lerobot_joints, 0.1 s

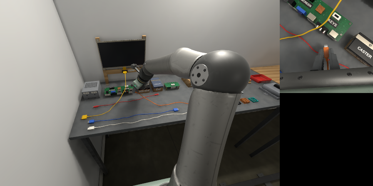R joints 28 19 34 104 12 39 -49, 591 68 77, 34 33 -88, 69 -72 0, 11. Torso joints 319. Base. Head -10 40. Camera 16 135 540, 75 -13 -64, -17 -99 0
{"j1.pos": 28.3, "j2.pos": 19.4, "j3.pos": 34.0, "j4.pos": 103.6, "j5.pos": 12.0, "j6.pos": 39.5, "j7.pos": -49.4, "grip.pos": 10, "t1.pos": 319.2, "forward.pos": 0.0, "left.pos": 0.0, "turn_left.pos": 0.0, "pan.pos": -9.9, "tilt.pos": 40.1}

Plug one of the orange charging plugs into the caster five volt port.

{"j1.pos": 27.2, "j2.pos": 14.4, "j3.pos": 28.1, "j4.pos": 109.1, "j5.pos": 11.5, "j6.pos": 33.1, "j7.pos": -36.2, "grip.pos": 0, "t1.pos": 319.1, "forward.pos": 0.0, "left.pos": -0.1, "turn_left.pos": 0.0, "pan.pos": -9.9, "tilt.pos": 40.1}
